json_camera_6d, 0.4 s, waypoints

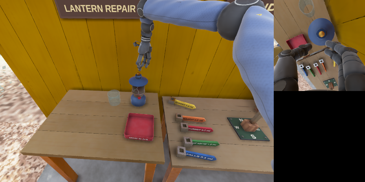R 41 -179 890, -8 76 65, 54 -51 66, 41, tips 0 -35 177, 15 28 178, -15 28 178. Camera 802, 0 -78 -63
{"arm": {"position": [0.041, -0.179, 0.890], "rotation": [-0.837, -0.403, 0.370, 0.541, -0.515, 0.665], "gripper": 0.041, "thumb": [0.000, -0.035, 0.177], "index": [0.015, 0.028, 0.178], "middle": [-0.015, 0.028, 0.178]}}

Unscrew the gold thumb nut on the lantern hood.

{"arm": {"position": [0.026, -0.172, 0.923], "rotation": [-0.814, -0.366, 0.451, 0.581, -0.515, 0.631], "gripper": 0.036, "thumb": [0.000, -0.030, 0.177], "index": [0.015, 0.029, 0.178], "middle": [-0.015, 0.029, 0.178]}}
